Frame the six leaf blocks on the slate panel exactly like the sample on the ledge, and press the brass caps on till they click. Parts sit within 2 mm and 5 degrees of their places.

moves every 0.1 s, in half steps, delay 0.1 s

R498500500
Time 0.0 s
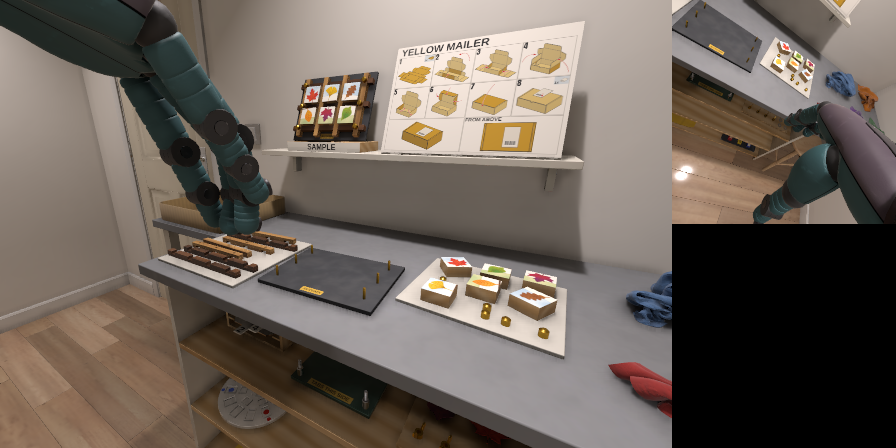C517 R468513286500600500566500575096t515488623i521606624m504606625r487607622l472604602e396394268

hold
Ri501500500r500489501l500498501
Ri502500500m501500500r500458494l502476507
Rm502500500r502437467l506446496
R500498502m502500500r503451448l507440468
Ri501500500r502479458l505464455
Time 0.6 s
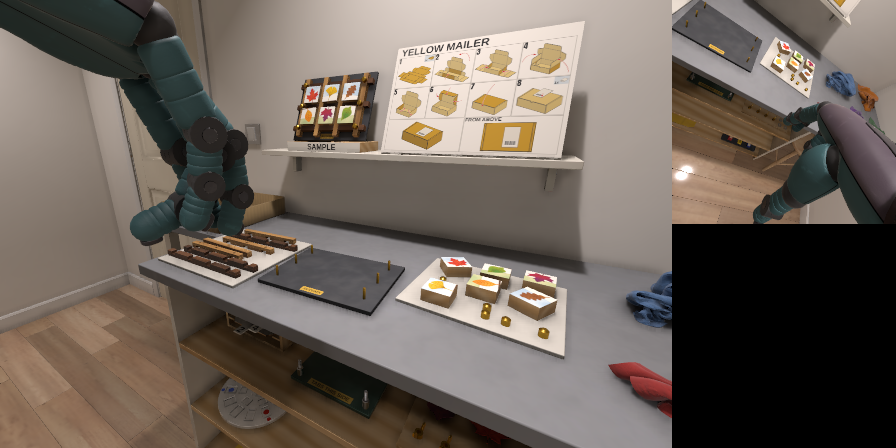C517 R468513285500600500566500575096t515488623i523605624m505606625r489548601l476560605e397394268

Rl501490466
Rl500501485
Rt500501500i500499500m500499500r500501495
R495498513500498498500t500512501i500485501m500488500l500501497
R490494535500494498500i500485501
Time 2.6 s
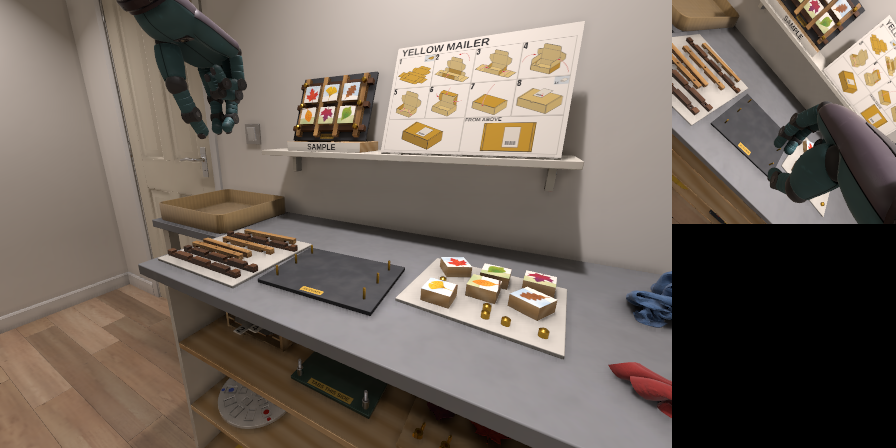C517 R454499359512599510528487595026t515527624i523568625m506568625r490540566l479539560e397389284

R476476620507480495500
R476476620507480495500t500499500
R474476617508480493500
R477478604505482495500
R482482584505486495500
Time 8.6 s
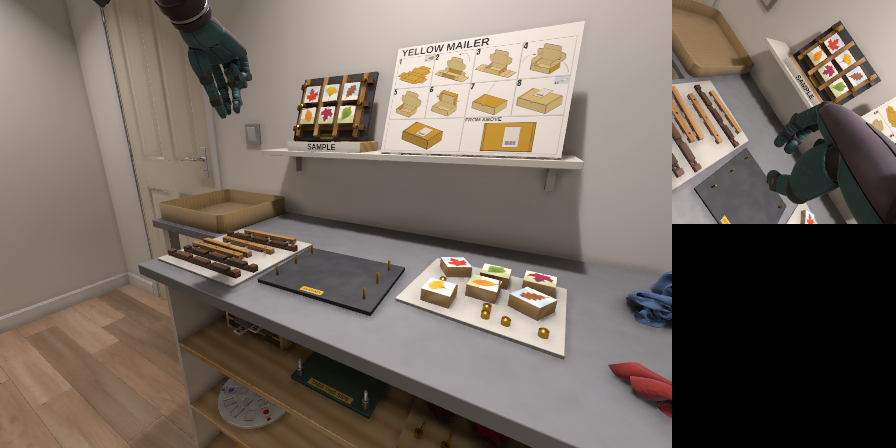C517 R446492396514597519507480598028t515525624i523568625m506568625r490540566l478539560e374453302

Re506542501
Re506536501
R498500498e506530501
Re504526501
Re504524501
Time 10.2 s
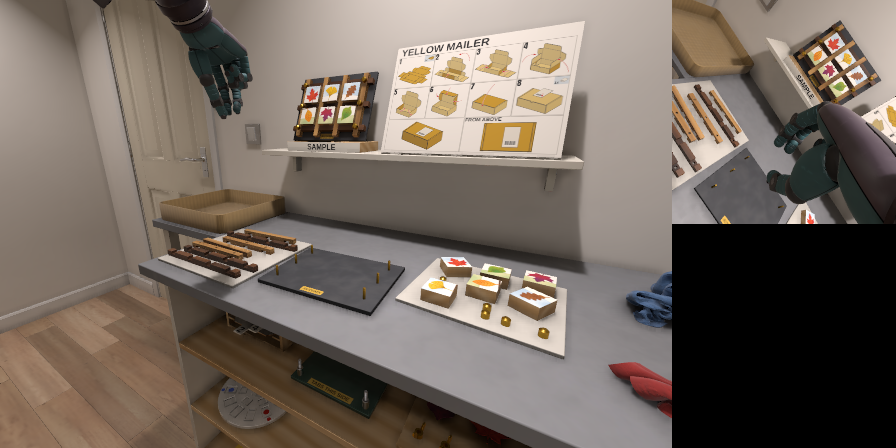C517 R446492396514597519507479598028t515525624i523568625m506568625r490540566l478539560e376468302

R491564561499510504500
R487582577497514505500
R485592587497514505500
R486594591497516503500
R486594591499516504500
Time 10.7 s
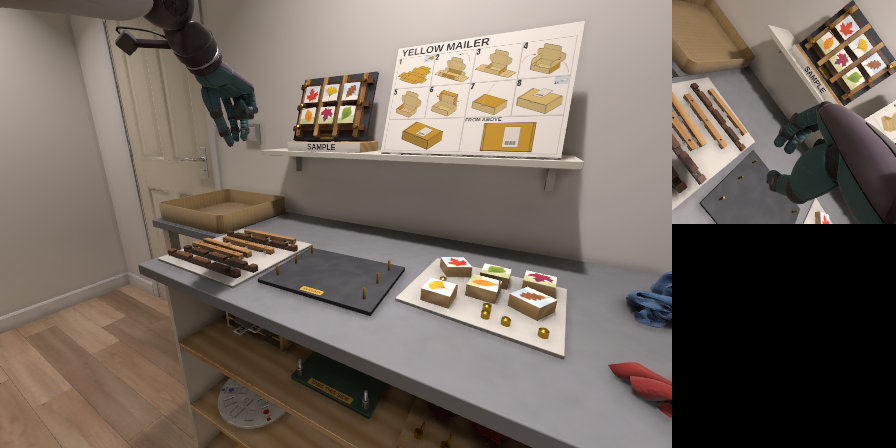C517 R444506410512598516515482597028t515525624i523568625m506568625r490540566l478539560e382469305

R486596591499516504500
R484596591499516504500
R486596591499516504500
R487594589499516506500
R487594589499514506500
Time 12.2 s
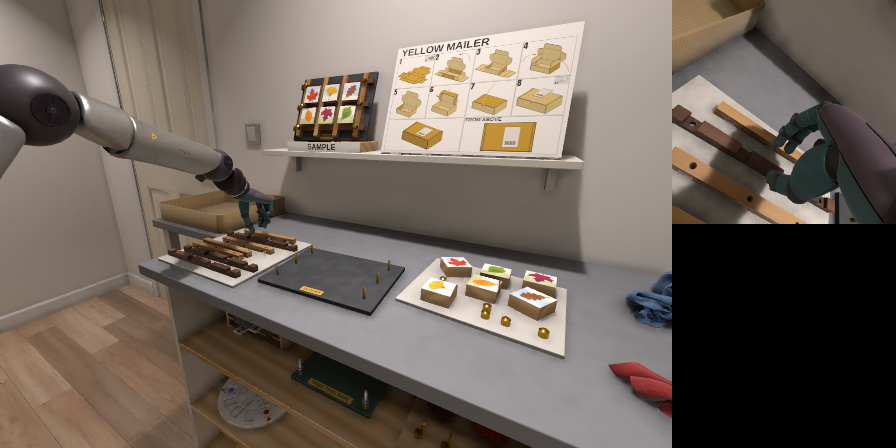C517 R436571468505599509548490587028t515525624i523568625m506568625r490540566l478539560e395494357

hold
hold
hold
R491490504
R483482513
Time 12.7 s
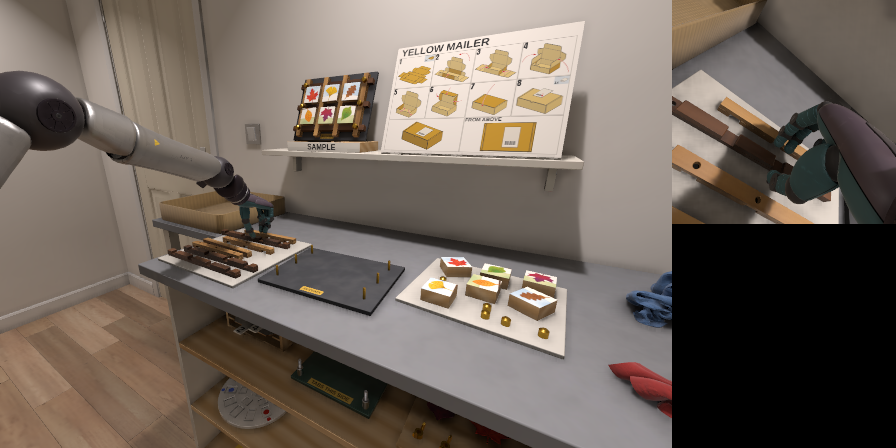C517 R436574468505599509549490587028t515525624i523568625m506568625r490540566l478539560e395495358

R475488519
R475502519
R483508513
R490504506
R498498500500500498500
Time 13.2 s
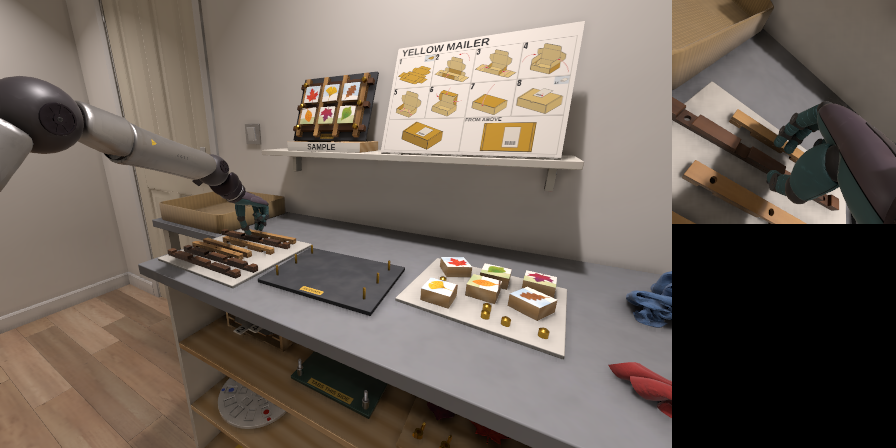C517 R431573472505599509549490587028t515525624i523568625m506568625r490540566l478539560e392497361

hold
hold
R498508498
R498520498
R498528498
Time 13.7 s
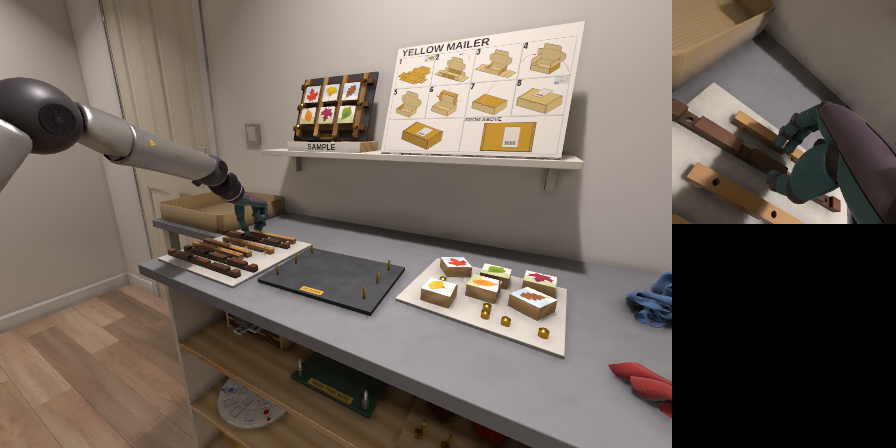C517 R431574472506599509549489587028t515525624i523568625m506568625r490540566l478539560e392497361

R498528498
R498518498
hold
hold
hold
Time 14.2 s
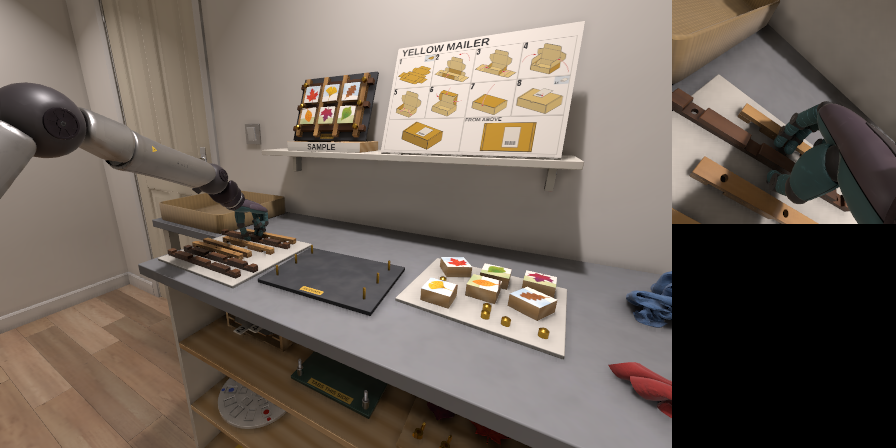C517 R430578472506599510549489587028t515525624i523568625m506568625r490540566l478539560e392498363

R501500496
R501498496
Rm501502501
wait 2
Rm500501501
R500498498t500505500i500495500m500495500
hold
Ri500495500m500494499
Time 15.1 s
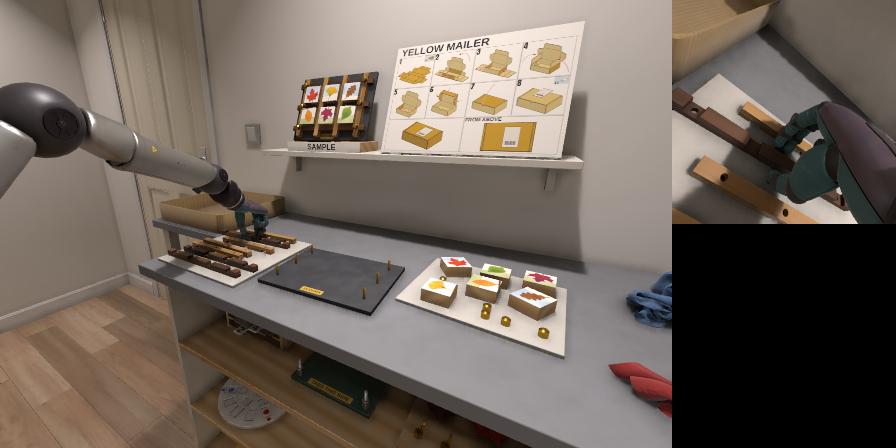C517 R430578472506599509549489587026t515526624i523567626m507568626r490540566l478539560e392498363

Rt500504500i500495500m500494500
Ri500495500
Rt500504500i500494500m500495500
Rt500499500i500496500m499500500
Rt501506499i500498499m499497499r500500499
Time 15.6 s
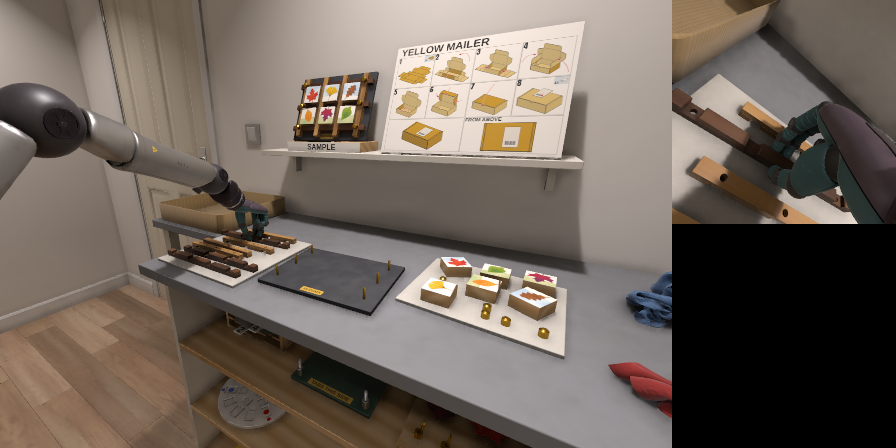C517 R431578472506599509549489587013t515531625i524560626m507560626r490540566l478539560e392498363

Rt501512497i499496498m499495498r500500497l501500497
Rt502516495i499494498m500493497
R501494496i499494498r500500497
R506478493t501515495i499492497m500491496r500500497l501500497
R514460485r500500497
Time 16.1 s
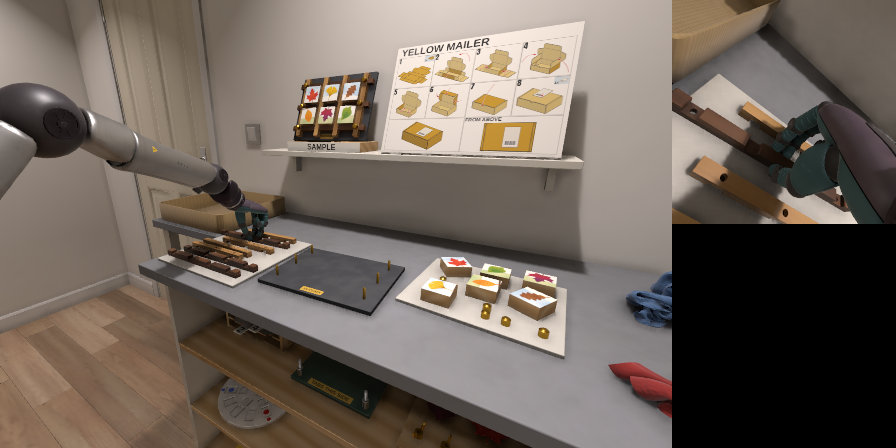C517 R431578472505599509549489587011t515533624i524559626m506559626r490540563l479539557e392498363

R542458460r500500497l500500498
R567468435m499492497r500500497l500500498
R590476417
R593480412r500501498l500501498
R595482410
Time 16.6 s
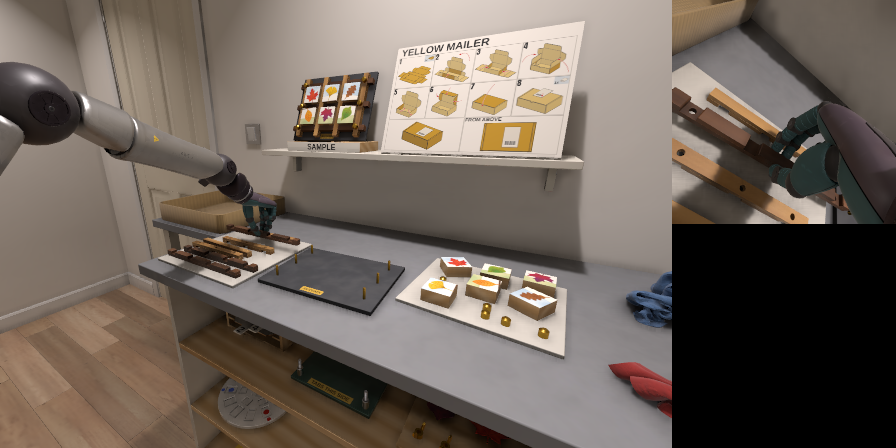C517 R441571462506599509549489587011t515533624i524558625m506559626r490540559l479539553e397493354

R595482410
R595480410r500501499l500501499
R595480410500498500500e560498429
R593482410
R595482410r499501499l500501499
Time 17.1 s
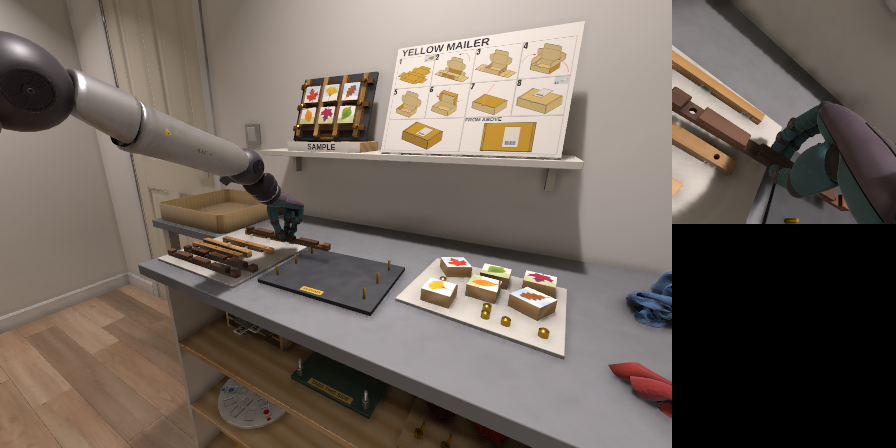C517 R463568443506599509548489587011t515533624i524558625m506559626r490541557l478541551e409489339

R593482412
R595482412
R593484412
R590488415
R565510436
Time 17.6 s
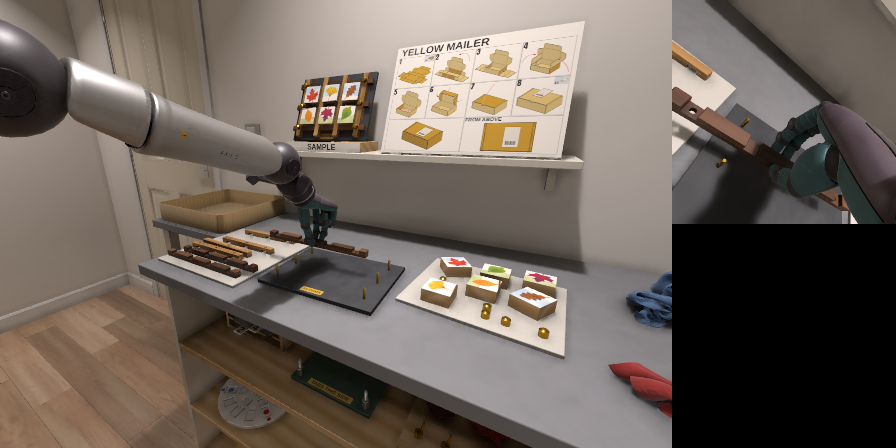C517 R485564423506599509548489587011t515533624i524558625m506559626r490542556l478542551e420491325

R539530461
R514530485
hold
hold
hold
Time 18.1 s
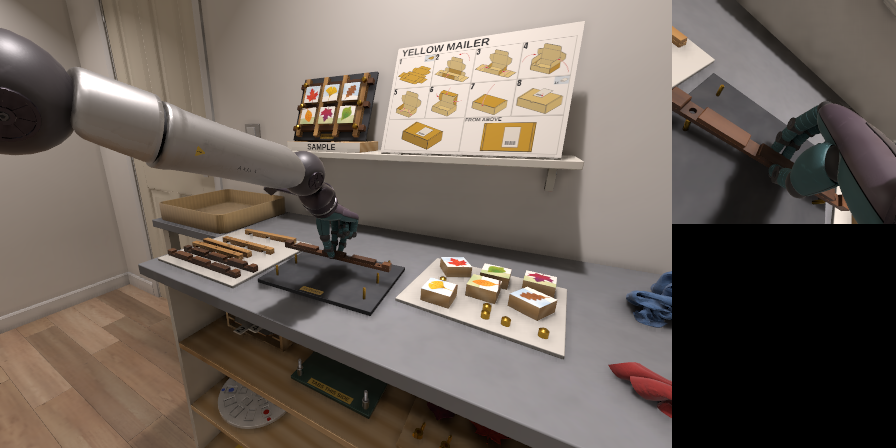C517 R494568415505599509548489587011t515533624i524558625m506559626r490542556l478542551e426494319

R498508500497502497500
R498514502493504494500
R498518502
R498516502497502497500
R498516500
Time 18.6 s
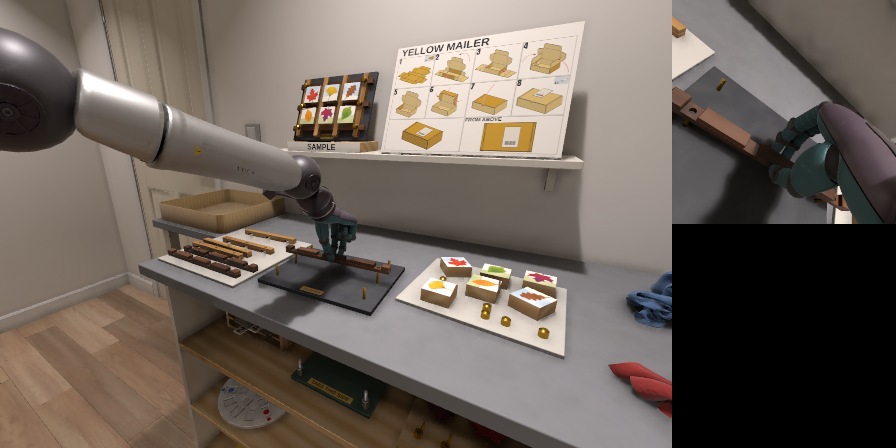C517 R494571415508599506549491587011t515533624i524558625m506559626r490542556l478542551e425493322

R498514500
hold
hold
hold
R498510500
R498520500
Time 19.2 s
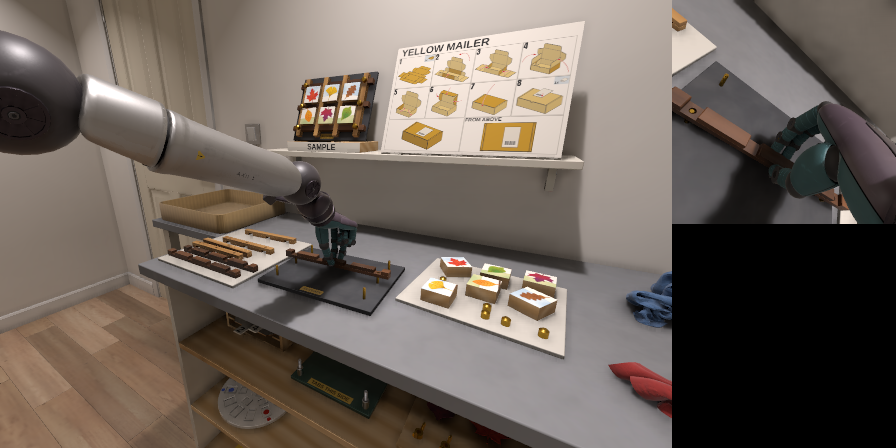C517 R494573415508600506549491587011t515532624i524558625m506559626r490542556l478542551e425494323

R498526500
R500520498
hold
R498504498
hold
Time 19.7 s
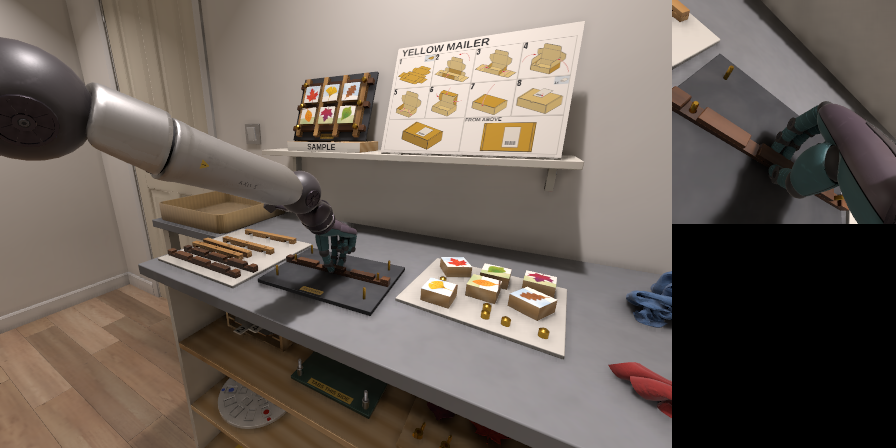C517 R494577415508600506549491587011t515532624i524558625m506559626r490542556l478542551e426496323

R498500500
hold
Rt502515495r500501500
hold
Rt501508498i499497499m500496498
Rt499500500i500500501m500499500r500499500
Rt500498500i500502500m500502500
Rt500496500i500504500m500504500
Rt500495499i500507499m500508499r500499502l500499501
Rt500497500m500506500l501498505
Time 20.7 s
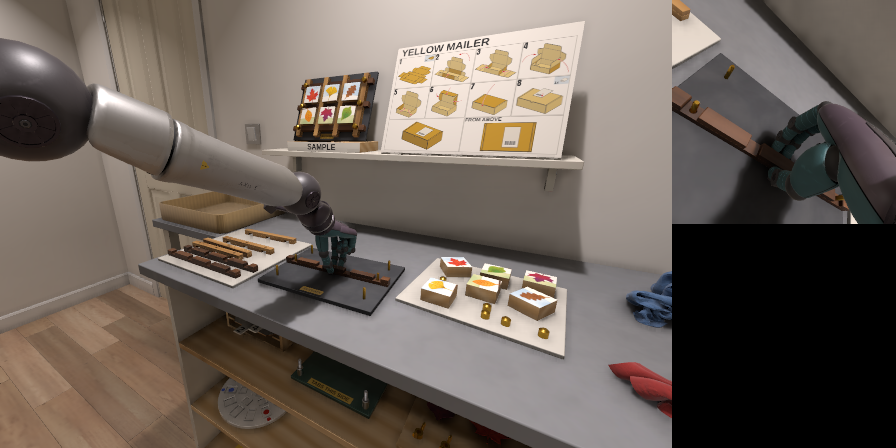C517 R494578415508600506549491587018t515529624i524562625m507562626r490542556l478542551e426496323

Rt500499500i500503500m500503500r500499506l500499504
Rt500501500r500499504l501498504
R498486498l501499504
R498466498r500500502l501499504
R485446501r500500502
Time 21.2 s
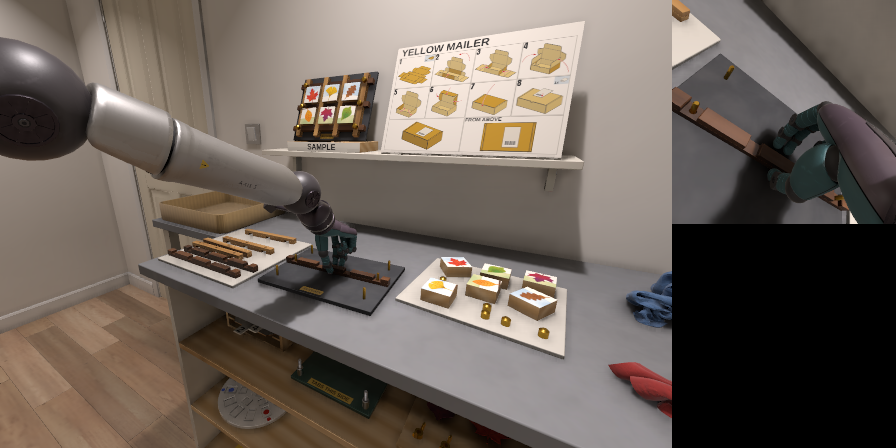C517 R494577415508600506549491587024t515527624i524566625m507566626r490540562l479539557e426495323

R458436505r500500502
R426446512498502498500r500500502
R399468515r500500502
R384488518498502498500
R378498516
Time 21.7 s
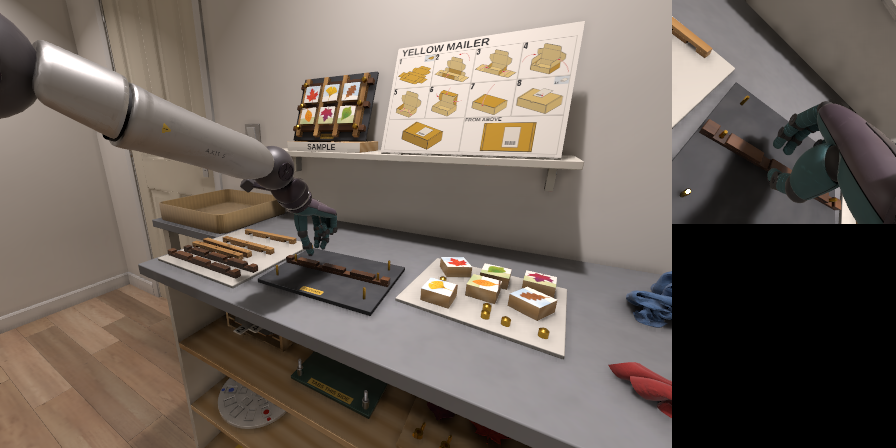C517 R480566417509599505550491586024t515528624i524566625m507566626r490540565l479539559e416487323

R377500518498502498500
R377500518
R377500518498500498500
R378500516500500498500
R377500518501500496500
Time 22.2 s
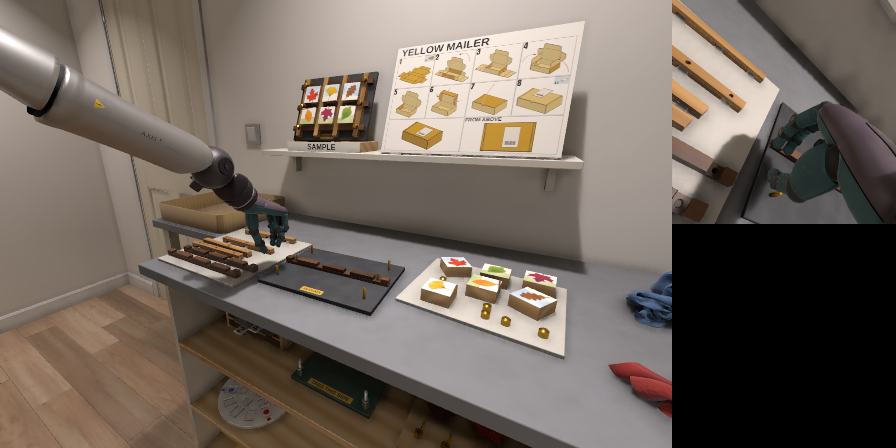C517 R452567421511599504551491586024t515528624i524566625m507566626r490540566l479539559e397477326

R377500518498502498500
R377500518498502498500
R378500516498502498500
R378502516e436490504
R380506517e444494504
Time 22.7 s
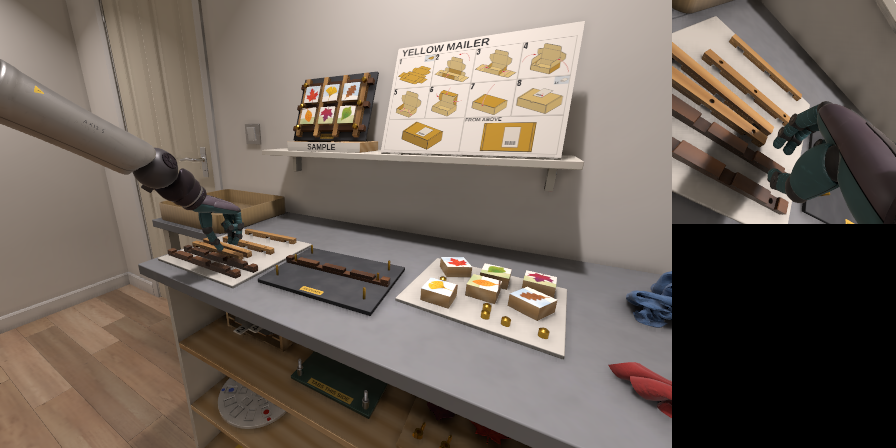C517 R424567426513599504551490585024t515528624i524566625m507566626r490540566l479539559e378472329

R403518514500502498500e456500513
R439536507e468506524
R473538502e482508527
R492524498e492506517
R498508498e498504508
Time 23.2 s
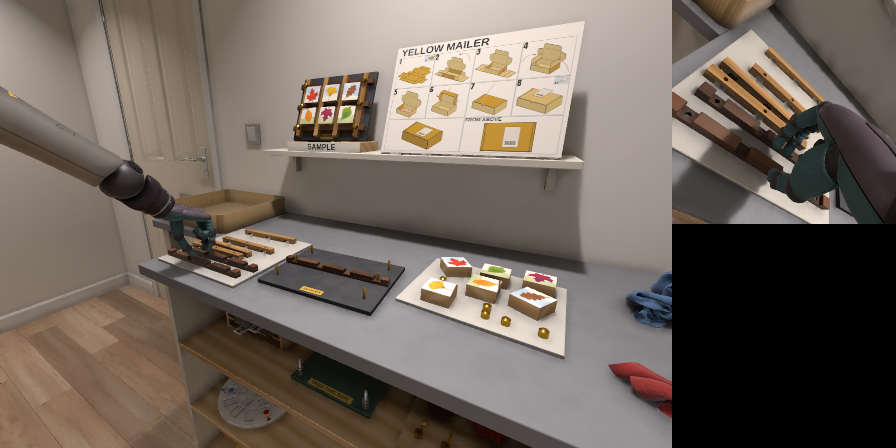C517 R409573428515599503552489585024t515528624i524566625m507566626r490540566l479539559e368472332

R500500498e500502502
hold
hold
R500508500t500498500i500502500m500502500
R500520502
R500528502
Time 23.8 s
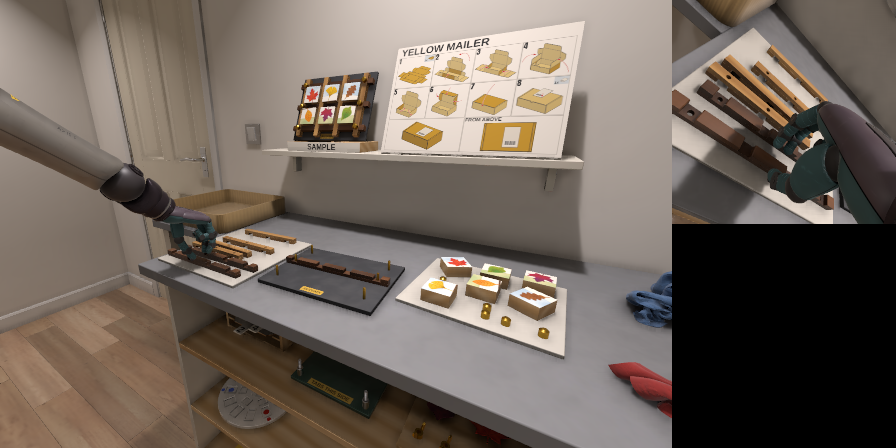C517 R408574428514599504552489585025t515527624i524567625m507567626r490540566l479539559e368473333

R500526500
R500516498
hold
hold
hold
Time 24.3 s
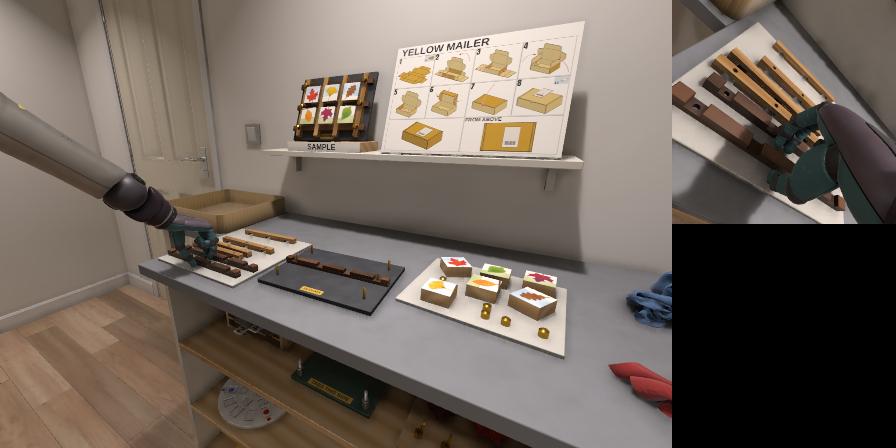C517 R408579429515599504552489585027t515526624i524568625m506568625r490540566l479539559e366474337

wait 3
Rt500505500i500495500m500495500
hold
R500498498i500495500m500495500
Rt500503500i500495500m500495500
Rt500503500i500495500m500495500
Rt500503500i500495500m500495500
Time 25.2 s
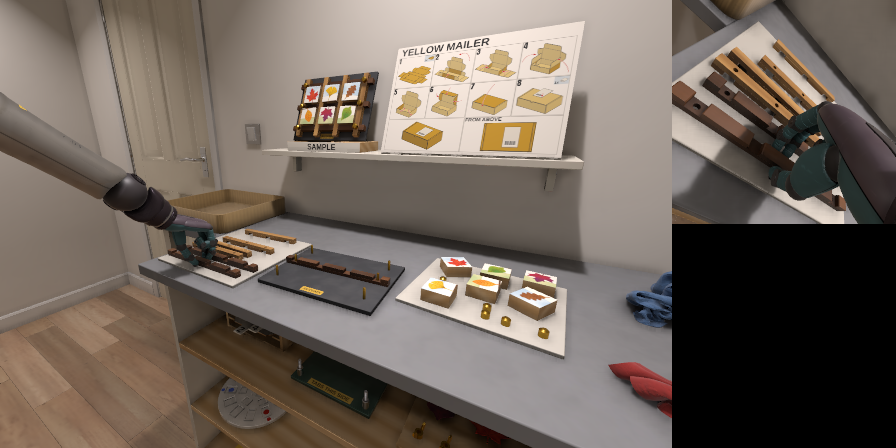C517 R408579429514599503552489585016t515531624i524562625m506561625r490540566l479539559e366475337

Rt501500500i500498500m500499500
Rt501506499i499498499m500498499
Rt501512496i499496498m499496497r500500497l500501498
Rt501515495i499494497m499494496l501500497
R501484496r500500497l501500497
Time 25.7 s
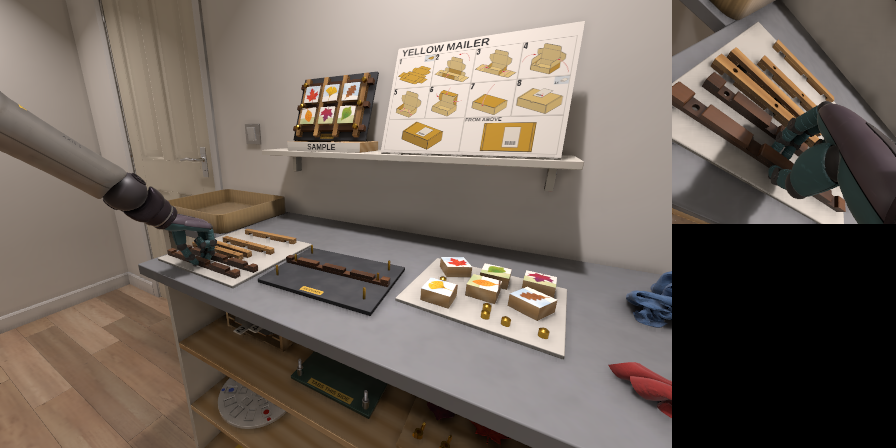C517 R408579429514599504552489585012t515532624i524559625m506559625r490540565l479539559e366474337

R501460496i498492498m500493497r500500497l501501498
R515436497i498493498m500493498r500500497l500500498
R537418500500498500500r500500497l500500498
R572428499
R602454500r500501497l500501498
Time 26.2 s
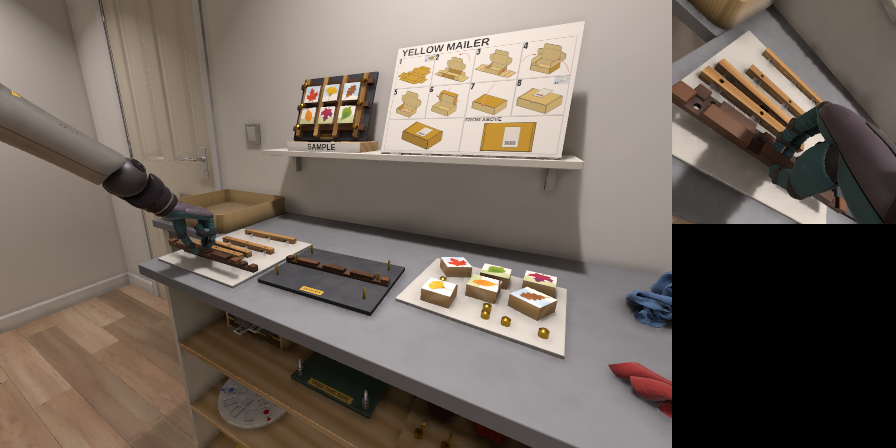C517 R411569429515599504552489585011t515532624i523559625m506559625r490540560l479539555e370472331

R623480500500498500500
R631494500
R635496499500496500500t501514496r499501499l500501498
R635496499
R635494499
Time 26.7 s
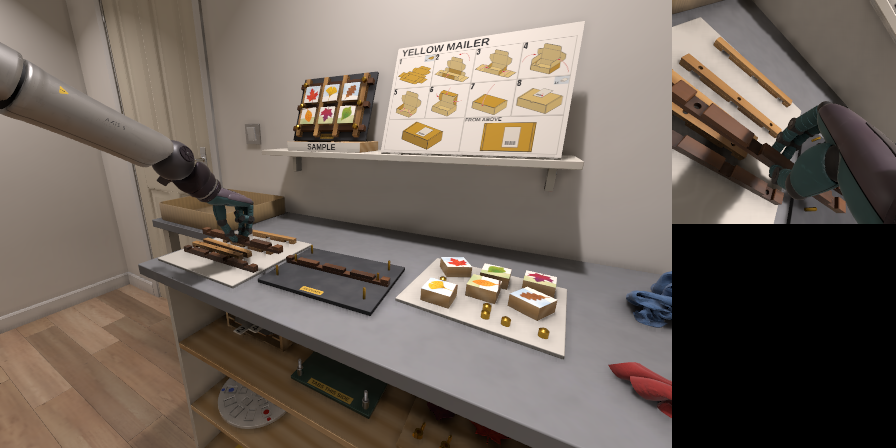C517 R437564430514599503550490586011t515532624i523559625m506559625r490541557l478541552e385475332

R633496500502498498500r500502499
R633496498
R633496498502498500500
R633494500502498500500
R633496500
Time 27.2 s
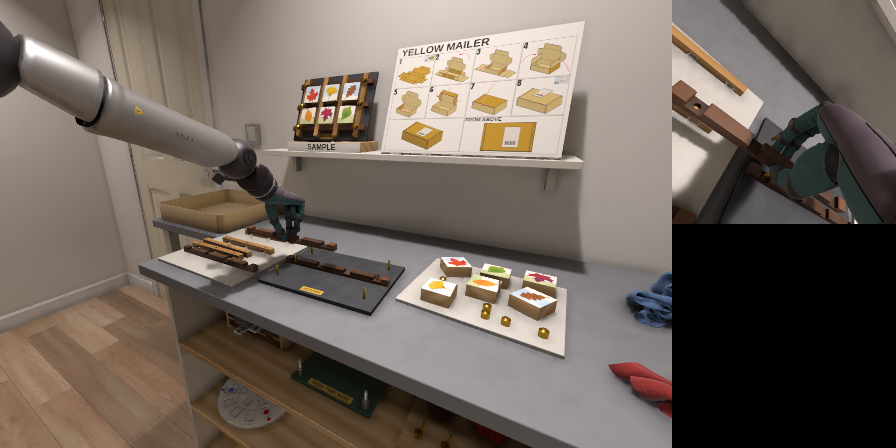C517 R468563430514599504549490587011t515532624i523559625m506559625r490543556l478541551e405483333

R631496500500498498500
R631498500500496498500
R611510500
R576530498
R537534498
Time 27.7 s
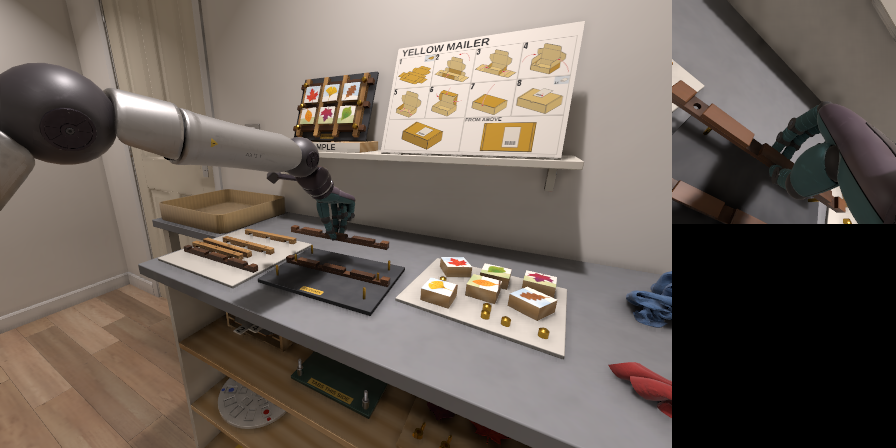C517 R497563431514599504547490588011t515532624i523559625m506559625r490543556l478541551e424499336

R513522499
hold
hold
hold
R498508500496502501500
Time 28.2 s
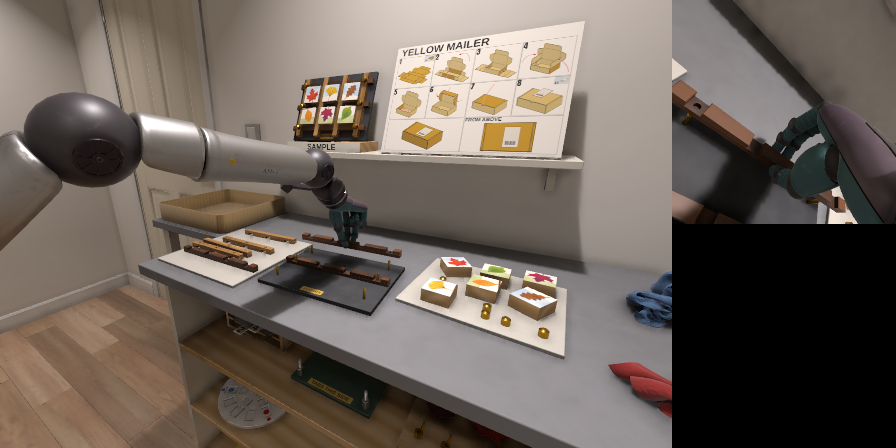C517 R502568431514599504547489588011t515532624i523559625m506559625r490543556l478541551e427504337

R498516502494502501500
R498520502
R500518500498500502500
R500514498t500514496l500501500
R498512498
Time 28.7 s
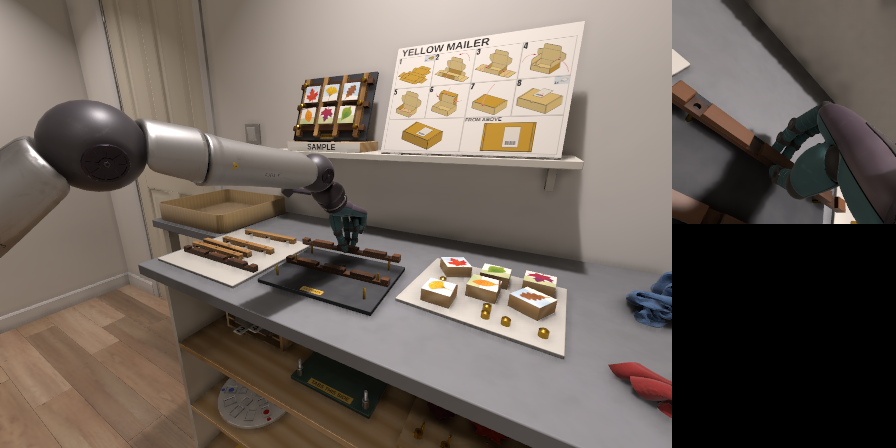C517 R502572431514599501547492588011t515532624i523558625m506559625r490543556l478541551e427506339

hold
hold
R500500498
hold
hold
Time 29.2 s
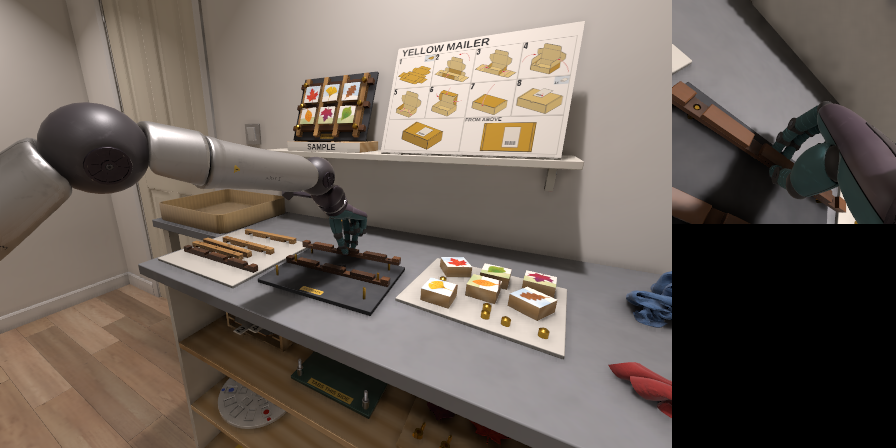C517 R502573431513599501548493588011t514532624i523558625m506559625r490543556l478542551e428506339

R498510500
R498522500
R498526500
R500520500
R500510498
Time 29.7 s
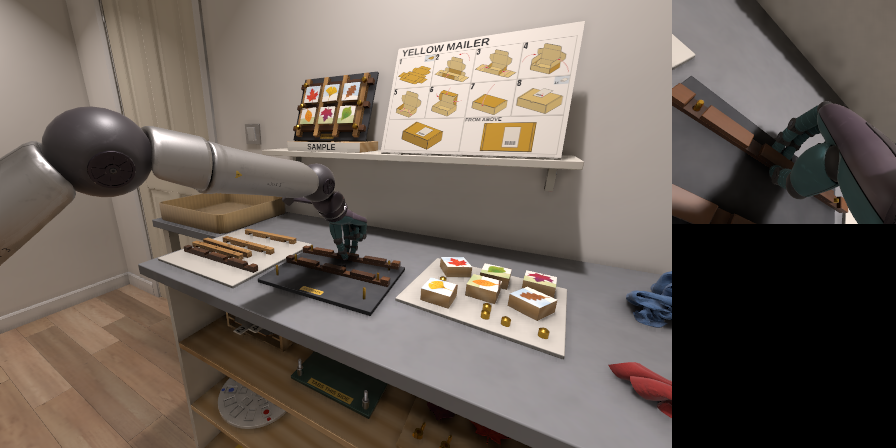C517 R502577432513599501548493588011t514532624i523558625m506558625r490543556l478542551e428507340

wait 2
R498500500t500511497i500496499m500495498
Rt500504499i500499499m500498499
Rt500499500i500501500m500501500
Rt500497500i500503500m500503500
Rt500495500i500505500m500505500
hold
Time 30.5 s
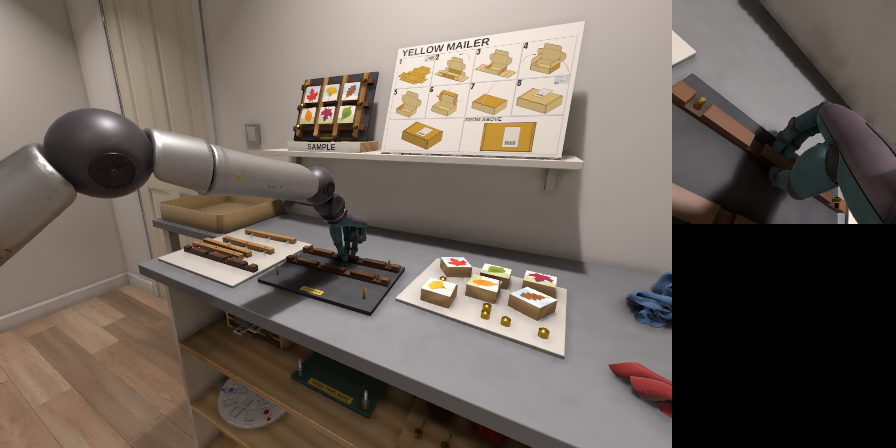C517 R502578432513599501548493588015t514530624i523560625m507560625r490543556l478542551e428508340

hold
hold
R500494498
R500476498
R494456499t500501500i500501500m500502500r500499502l500499501
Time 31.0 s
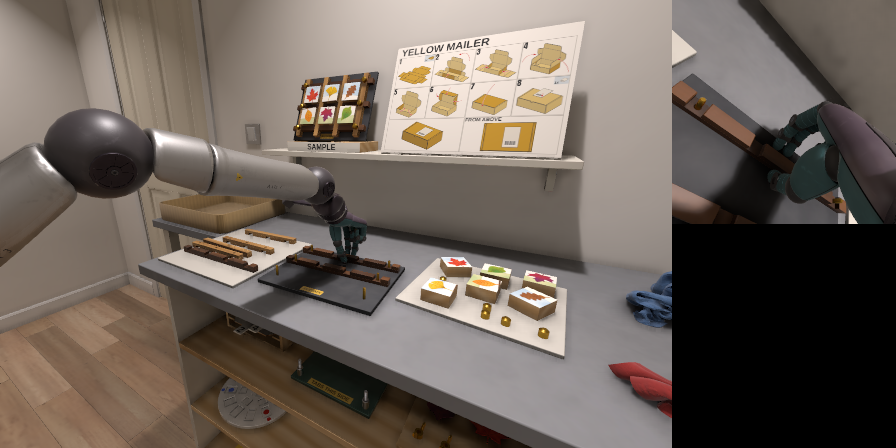C517 R502578432513599501547493588023t514526624i524564625m507564625r490543556l478542551e428508340

R472438498t501502500r500497503l501497503
R445436500500502500500i500501500r500499505l501498506
R414454502r500499503l501498505
R390478505r500500502l500500502
R380494505502502498500r500500502l500500502
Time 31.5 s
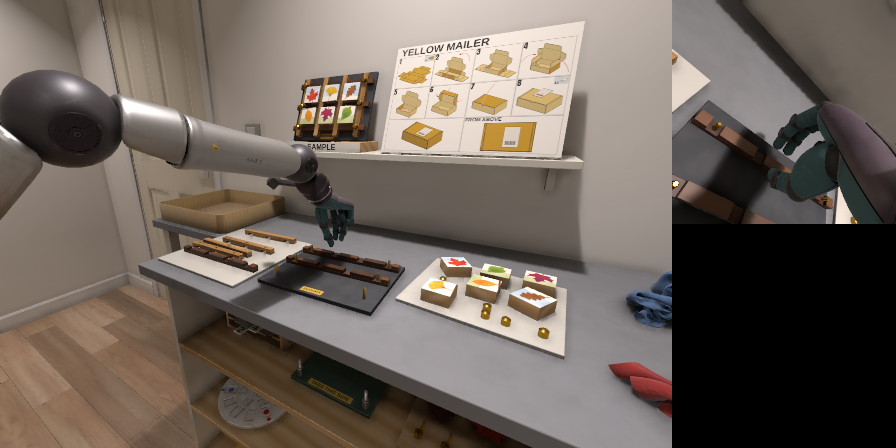C517 R491566432513599501548492587022t515528624i524565625m507566625r490541561l478539556e422499338

R376500504r500500502
R377500502r500500502
R376500504r500500502l501500502
R376500504r500500502
R376500504502502500500r500500502e425464498
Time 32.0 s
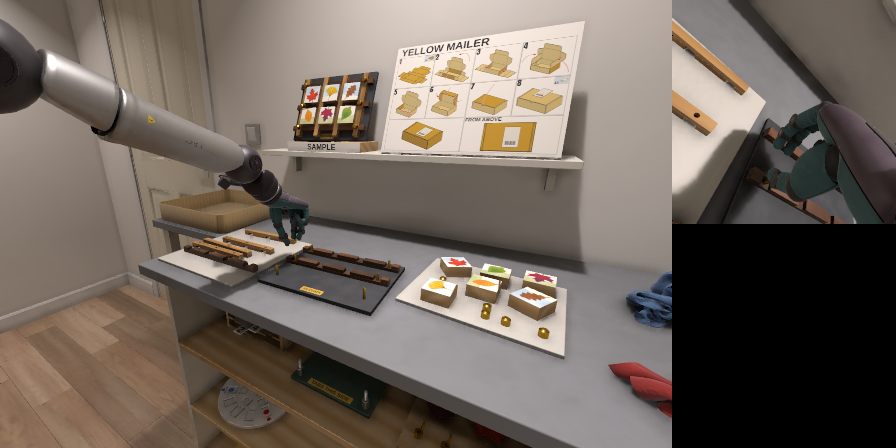C517 R463567433514599502549491587022t515528624i524565625m507566625r490541564l479539559e404485337

R377500502
R376500504
R376498504
R376500504
R379504502502502500500
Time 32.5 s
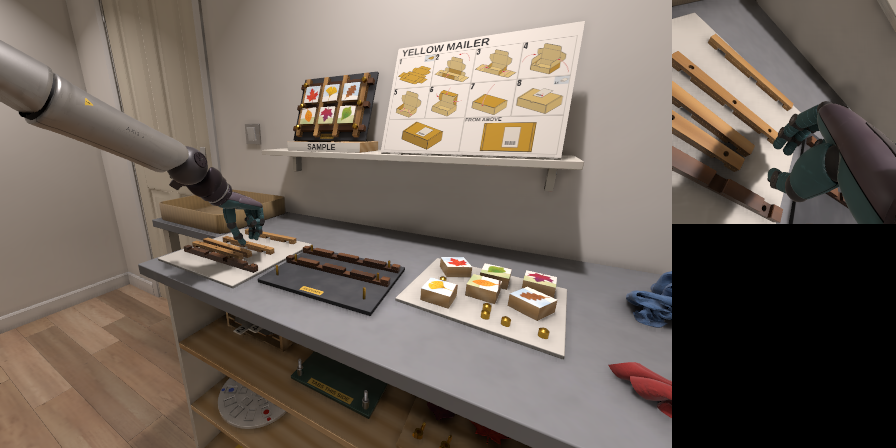C517 R435567434514599503550490586022t515528624i524565625m507566625r490541565l479539560e386477336

R389510502
R422526501
R459540499
R486536497
hold
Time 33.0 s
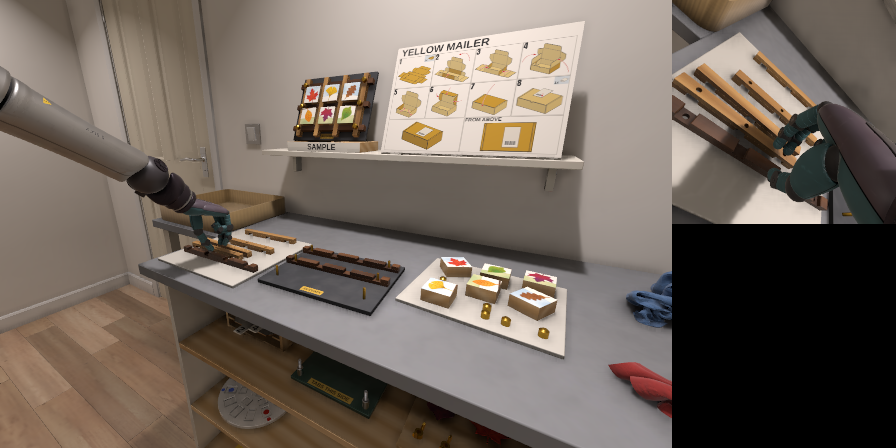C517 R417572435514599504550490586022t515528624i524565625m507566625r490541565l479539560e373475338

hold
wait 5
R502498498
hold
hold
hold
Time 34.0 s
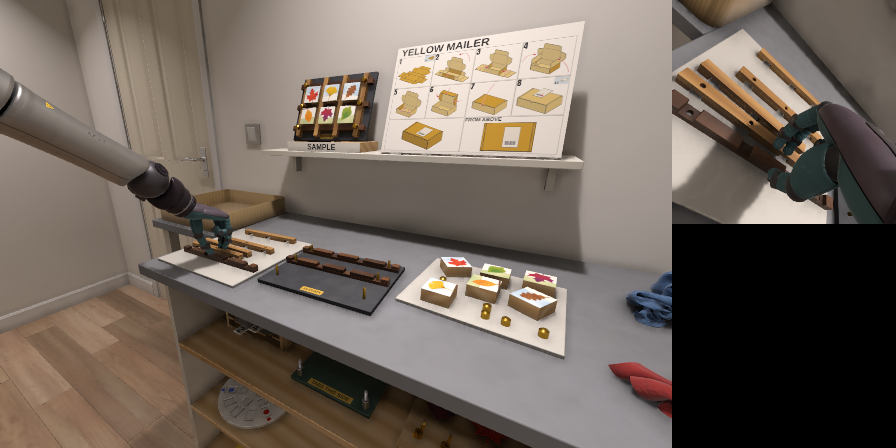C517 R417574435514599504551490586022t515528624i524565625m507566625r490541565l479539560e372476339

R492498519
R483498539502502498500
R477498558
R476496562505502497500
R482500553
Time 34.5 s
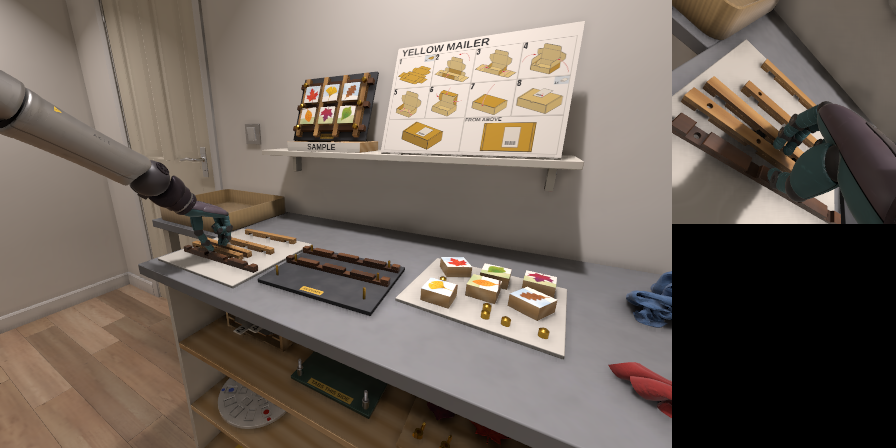C517 R414574443515599504551489585022t515528624i524565625m507566625r490541565l479539560e371478343

R485504542502502498500
R492510525
R497512512
R506510510
R512502513
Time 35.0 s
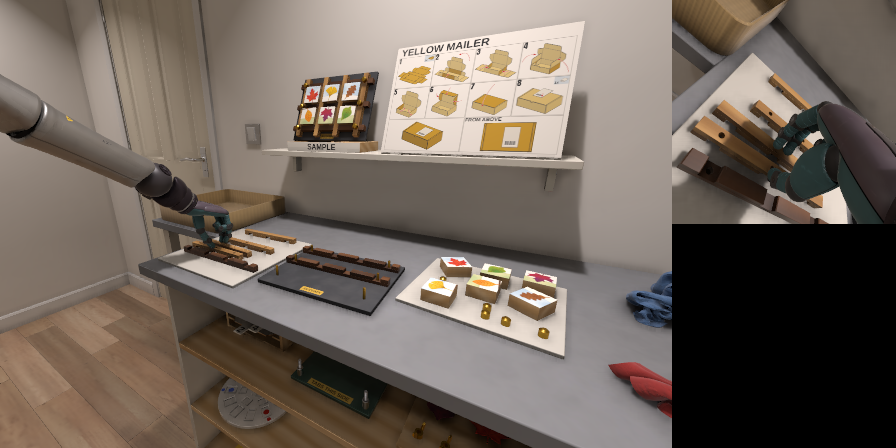C517 R412576450516599505552487585022t515528624i524565625m507566625r490541565l479539560e369482350

R510494510
R506490501
R504484482
R506482462500498500500
R511488441
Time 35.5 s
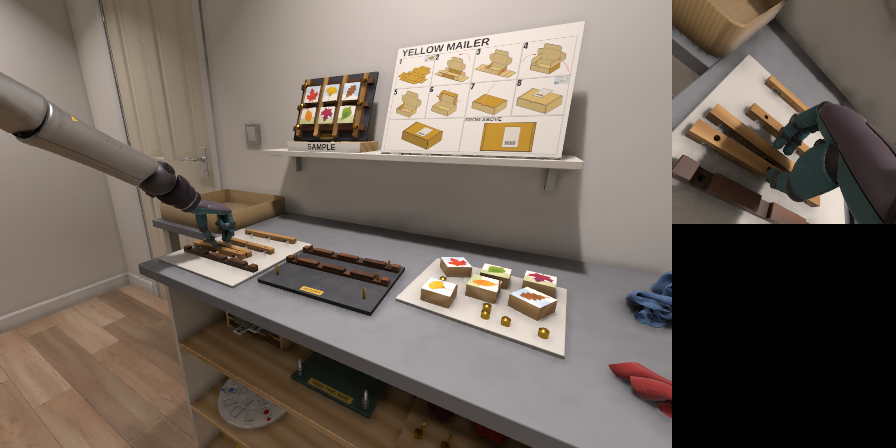C517 R413574451516599505552487585023t515528624i524565625m507566625r490541565l479539560e370482350

R513494431498498502500
R515498430498498502500
R514500437498498502500
R507500457
hold
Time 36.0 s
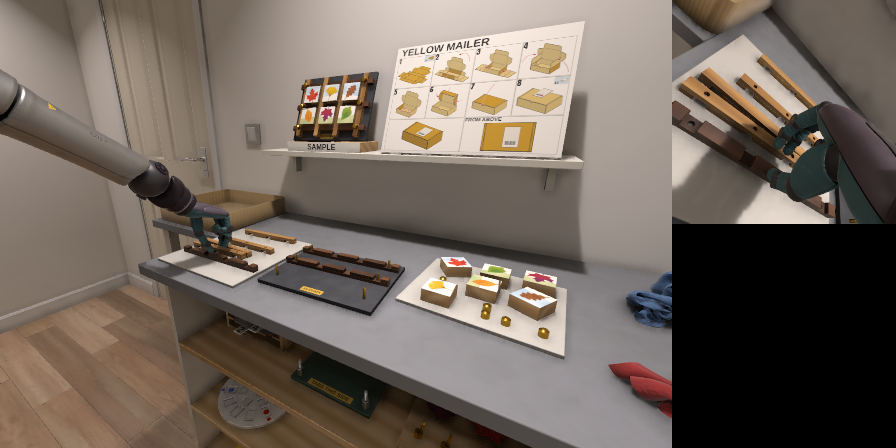C517 R416573437515599504551489586023t515528624i524565625m507566625r490541565l479539560e371477341

hold
hold
R500510498500500502500t500498500i500503500m500503500
R503522497
R503530497t500498500
R500526498
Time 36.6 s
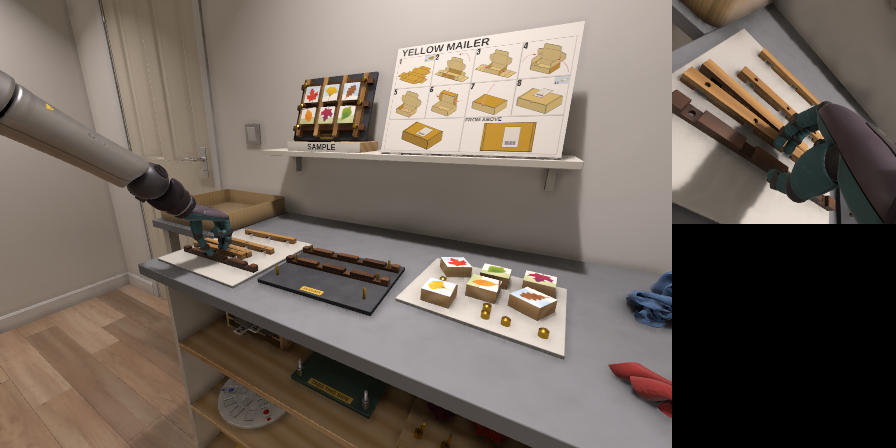C517 R416575435514599503551490586026t515526624i524567625m507568625r490541565l479539560e372476340

R498516498
hold
hold
R500502498
hold
Rt500505500i500496500m500496500
